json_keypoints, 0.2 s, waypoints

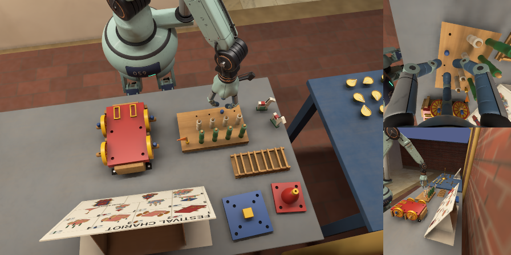R 327 282 105, 0 0 -100, 94 -35 0, 26, tips 0 -21 146, 18 11 146, -18 10 146. Base. Camera 854 90 968, -45 7 -89, 16 99 -1
{"arm": {"points": [327.0, 282.2, 224.6, 304.8, 290.0, 104.6, 348.2, 273.7, 104.5], "thumb": [0.0, -21.1, 146.4], "index": [18.2, 10.7, 146.2], "middle": [-18.5, 10.5, 146.1]}, "base": [0.0, 0.0, 0.000]}

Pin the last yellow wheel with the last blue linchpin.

{"arm": {"points": [327.0, 280.8, 200.6, 304.9, 288.5, 80.7, 348.0, 272.4, 80.5], "thumb": [0.0, -20.8, 146.4], "index": [18.2, 10.0, 146.2], "middle": [-18.6, 10.4, 146.0]}}
